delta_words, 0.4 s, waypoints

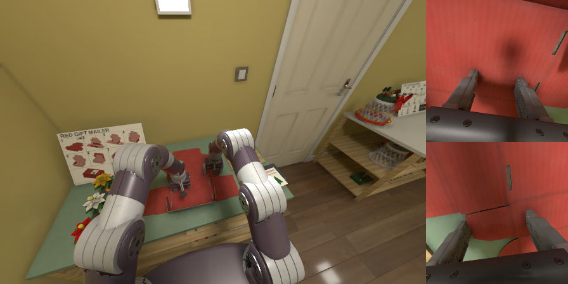R -6 707 531, -9 99 7, -97 -8 -22, 89. L -168 708 423, -3 99 14, -98 0 -21, 60. Base. Camera 724, 0 66 75, 100 0 0

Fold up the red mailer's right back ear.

R left 6 up 12 away 1 tipleft 1 close 1 L left 1 down 13 near 1 tipaway 0 open 1 B500500500
